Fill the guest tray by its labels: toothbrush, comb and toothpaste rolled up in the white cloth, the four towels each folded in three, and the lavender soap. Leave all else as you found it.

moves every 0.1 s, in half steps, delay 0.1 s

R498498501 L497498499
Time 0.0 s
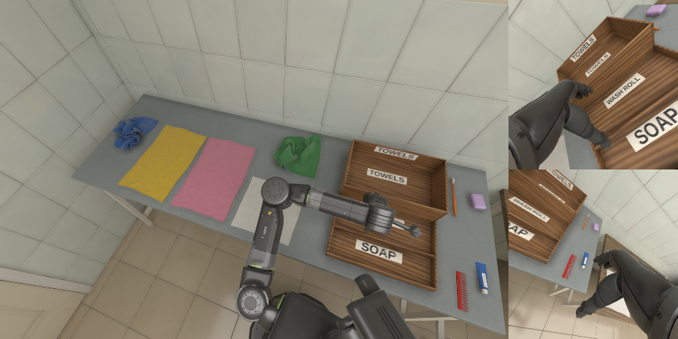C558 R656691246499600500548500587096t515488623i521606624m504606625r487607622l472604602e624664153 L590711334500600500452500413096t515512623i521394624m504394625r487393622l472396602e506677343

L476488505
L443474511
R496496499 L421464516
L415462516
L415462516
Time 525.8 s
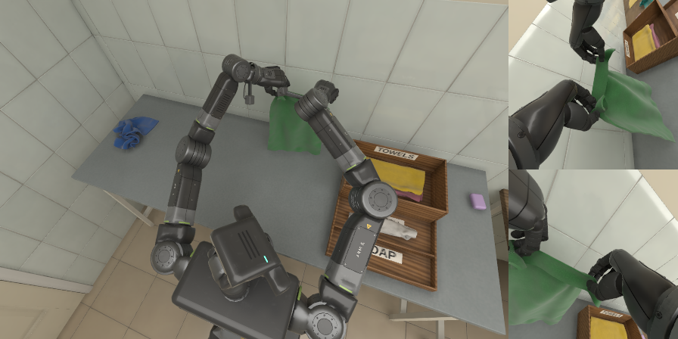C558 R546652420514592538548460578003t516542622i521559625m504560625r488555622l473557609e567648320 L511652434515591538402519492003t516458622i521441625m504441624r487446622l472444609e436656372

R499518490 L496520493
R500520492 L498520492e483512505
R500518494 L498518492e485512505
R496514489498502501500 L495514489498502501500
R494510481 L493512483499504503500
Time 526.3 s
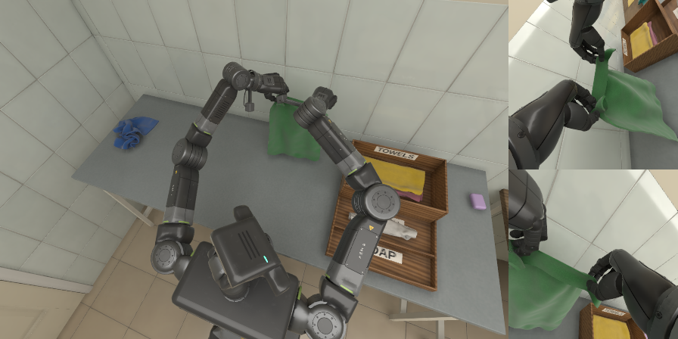C558 R546657418515591538549460578003t516542622i521559625m504560625r488555622l473557609e570651320 L510657432515591538402519492003t516458622i521441625m504441624r487446622l472444609e431660374

R493512479497502503500 L492510480497506503500
R493510479497502503500 L491510478497506503500
R493510479497504503500 L493510479499506504500
R493510479 L493512479499506504500
R492516475497504503500 L490516476495508506500
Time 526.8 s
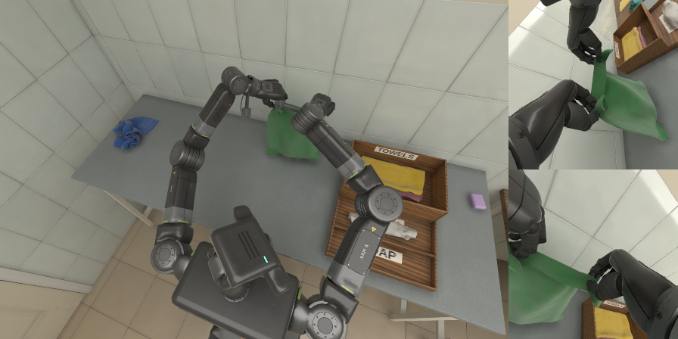C558 R544660413514593535551463577003t516542622i521559625m504560625r488555622l473557609e572653319 L508660427514592535401516498003t516459622i521441625m504442624r487446622l472444609e428664374

R491522469495504504500 L489522472495508506500
R488526468493506504500 L489526470495510506500
R489526470493506504500 L488528468493510504500
R489526470495504504500e509504495 L488526468493510504500
R488528468495504504500 L488526468495510506500
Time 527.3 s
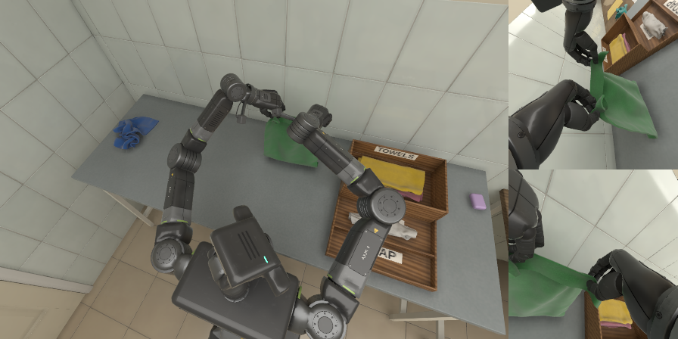C558 R541667407512595530556468577003t516541622i521559625m504560625r488555622l473557609e574655318 L506667420513595530401512505002t516459622i521441625m504442624r487446622l472444609e424668375

R490526468493506504500 L488526468495510506500
R491528469493506504500 L490528468494510506500
R489526470495506504500 L491526469494510506500
R488528468495504504500 L489526470495512506500
R488526468493504504500 L489526470495512506500
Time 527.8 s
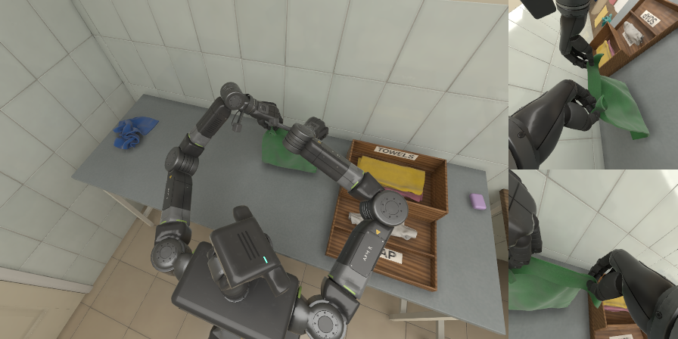C558 R538675399510596525561474575003t516541622i520559625m504560625r488555622l473557609e576657317 L503675412510596525401507514002t517459622i521441625m504442624r487446622l472444609e420673375

R490526468493506504500 L489526470494510506500
R491526469493506504500 L491526469494510506500
R489528470495504504500e504506499 L490526468495510506500
R489526470495504504500e506496494 L490528468495510504500
R488526468495504504500e506486492 L488528468495510504500
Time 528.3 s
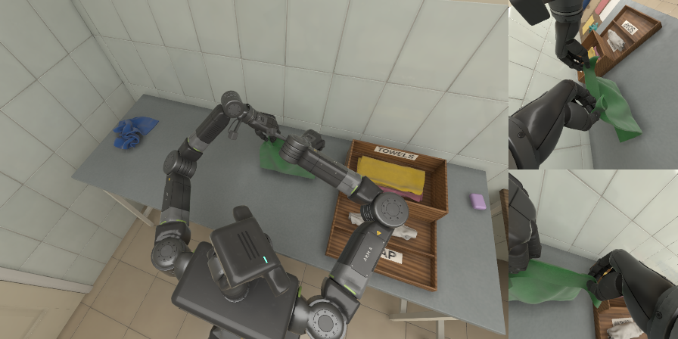C558 R535684390507598519565481574003t516541622i520559625m504560625r488555622l473557609e578660317 L499683404508598519403503524002t517459622i521441625m504443624r487446622l472444609e416679375

R488528468494506502500e504484492 L488530468497508503500e480518498
R488530468494506502500e503486495 L489530470497508503500
R489526470497504503500e503482491 L489526470497510503500
R491530469497504503500e503482491 L490530468495510504500
R491528469494504502500e503490495 L490528468494510502500
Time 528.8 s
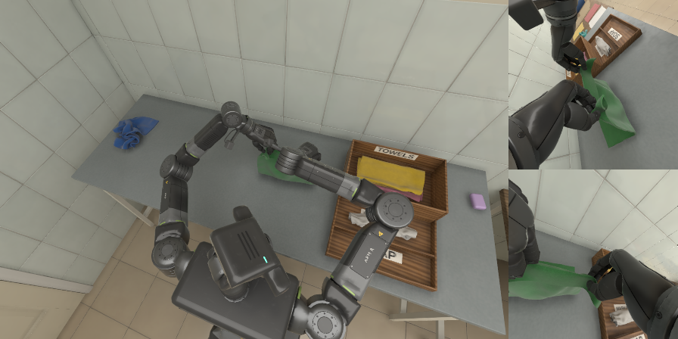C558 R532692382506599515569485571003t516541622i520559625m504560625r488555622l473557609e579655314 L496692396506599515405501532002t517459622i521441625m504443623r487446622l472444609e411685374

R488528468494504502500e501494497 L489528470494508502500
R488530468495504504500e499488496 L489528470497508503500
R488530468497506503500e497492499 L490530468497510503500
R491528469496506501500e497490499 L488530468495510504500
R488528468494504502500e492486500 L489528470495510504500
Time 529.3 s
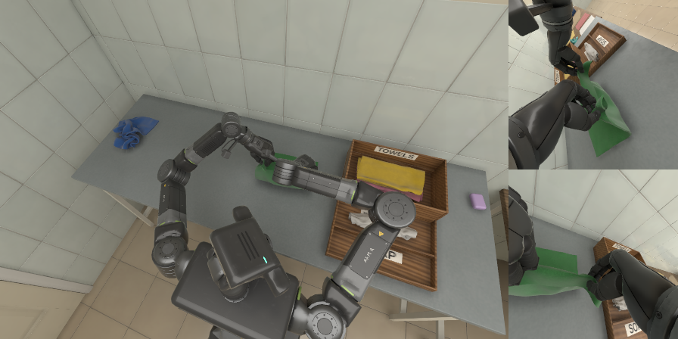C558 R529700375504599512572489569003t515541622i520559625m504560625r488555622l473557609e579653314 L493700389505599511408501539002t517459622i521441625m504443623r487446622l472444609e408689373

R488528468495504504500e496496501 L490528468497510503500
R488530468497504503500e497502503 L490530468497510503500
R490530468494504502500e497500503 L489530470495508504500
R491526471494504502500e492486500 L489526472495508504500
R494516481 L494516481
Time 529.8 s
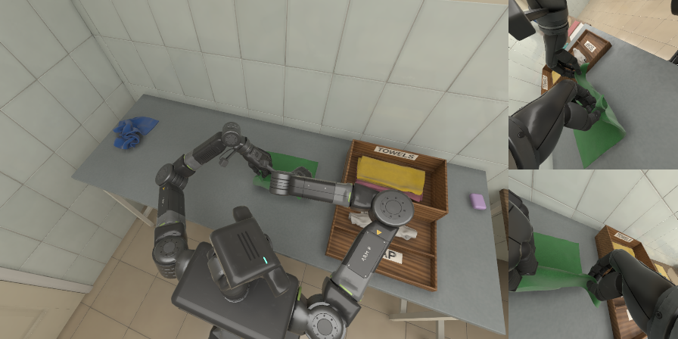C558 R526709366503600506575494566003t515541622i520559625m504560625r488555622l473557609e577651314 L490709380503600506412499547002t518459622i521441625m504443623r487446622l472444609e404695371

hold
hold
hold
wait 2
L501498496
R501498497
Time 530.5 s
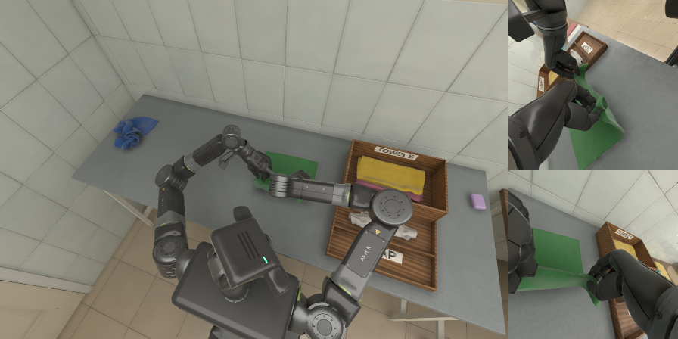C558 R526710365503600506575494566003t515541622i520559625m504560625r488555622l473557609e577650314 L490710379502600506412499548002t518459622i520441625m504443623r487446622l472444609e404695371

L501498497
hold
hold
R496510489498504501500 L496508487500504500500
R493520477496506501500 L493520477498508501500
R491526471496506501500 L489526472496510501500
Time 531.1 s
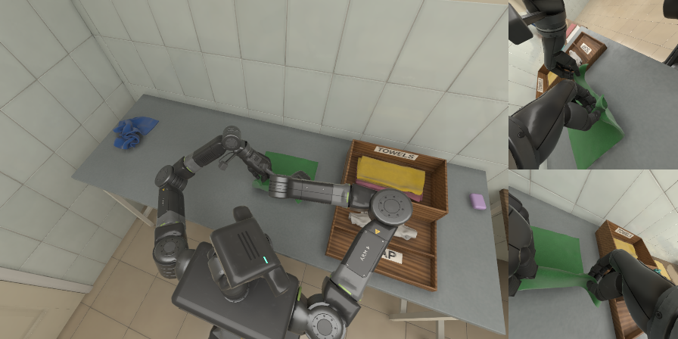C558 R525712363502600505576495564003t515541622i520559625m504560625r488555622l473557609e577651315 L489712377503600505414500550002t518459622i520441625m504443623r487446622l472444609e403697370

R491524471497506503500e493498504 L490526474494508502500
R489526472497506503500e486480502 L491526471495508504500
R490524474496506501500 L491526471497508503500
R490526474494506502500 L491526471496508501500
R492526473494506502500 L492526473494508502500
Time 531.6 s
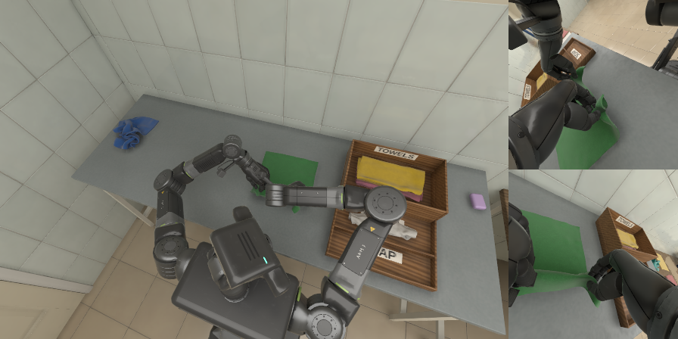C558 R522719356501600501580499560003t515541622i520559625m504560625r488555622l473557609e574651317 L486719370501600501418500557002t518459622i520441625m504443623r487446622l472444609e400701368

R492526473496506501500 L492524473494508502500
R491526471496506501500 L492524473496508501500
R491526471494506502500 L489526472496508501500
R492524473494506502500 L490526474496508501500
R492526473496506501500 L492526473496508501500
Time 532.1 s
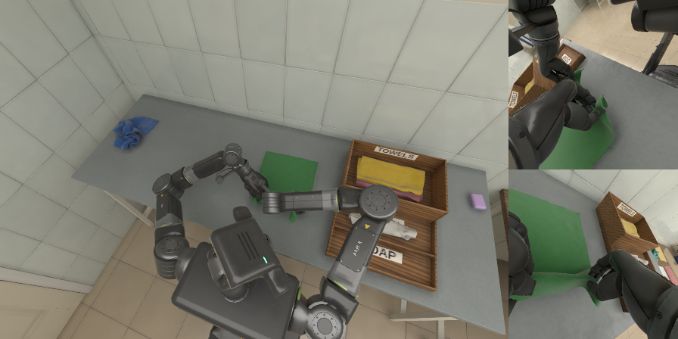C558 R520727349499600496583503555003t515541622i520559625m504560625r488555622l473557609e572655320 L484727363500600496422502563002t518459622i520441625m504443623r487446622l472444609e397705366

R491526471497506503500 L492524473496510501500
R489526472495506504500 L491526471495510504500
R490526474494506502500 L492524473495508504500
R492520475i500492498e490510509 L492522475496508501500
R493516477498504501500e490506507 L493516477498508501500e491504492
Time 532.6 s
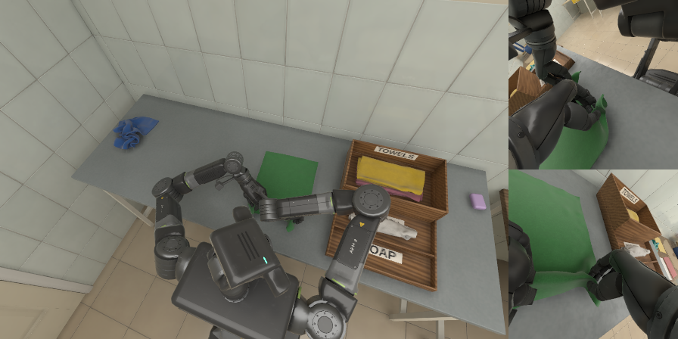C558 R517733343498600493586506551003t515541622i520559625m504560625r488555622l473557609e570660322 L482733357497600493427503568002t518458622i520441625m504443623r487446622l472444609e396708364

R493514479t502511496 L493514477500506500500
R493514479500504500500m500495499 L493512479500506500500
R493516477500504500500r500499500l500499500 L493518477498508501500
R493514479498504501500t502512496 L493514479499508498500
R493514479498504501500i500492497 L493514479499508498500
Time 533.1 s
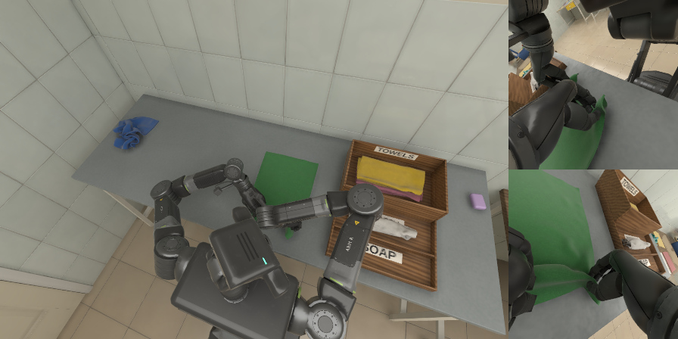C558 R515738337497600492587506548003t515540623i521558625m504559625r488554622l473556610e567663324 L479738351497600492432504573002t518458622i520441625m504443623r487446622l472444609e394711362

R493514477 L493514479500508500500
R493514477500504500500t502513495m500495498 L493514477498508501500
R495514478r500499500 L493512479498508501500
R498508486 L496506487
L500502494
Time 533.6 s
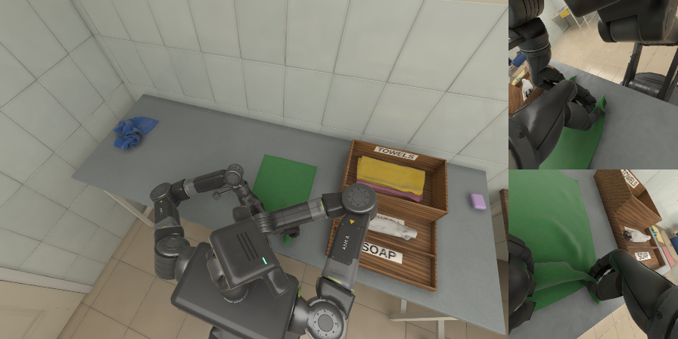C558 R513742333497600492589506546003t515540623i522558625m504559625r488553622l473556609e565666326 L477742347497600491437505578002t518458622i520441625m504443623r487446622l472444609e393712360

hold
hold
R499502498504498499500 L501500497504502499500
R499504496509494495500 L501504496509504495500
R498506494513490494500 L499506496511504495500
R499506496513490494500 L499506496509504495500m500501500
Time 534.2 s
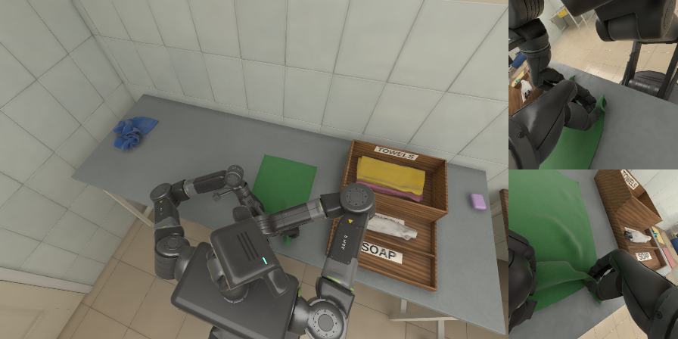C558 R513743333499600496587503548003t515540623i522558625m504559625r488553622l473556609e563666327 L478743346499600495439503579001t518458622i520441625m504444623r487446622l472444609e392713360

Ri499491497
R501502497 L501502497502502499500
hold
hold
R503504495 L497502497r500499500
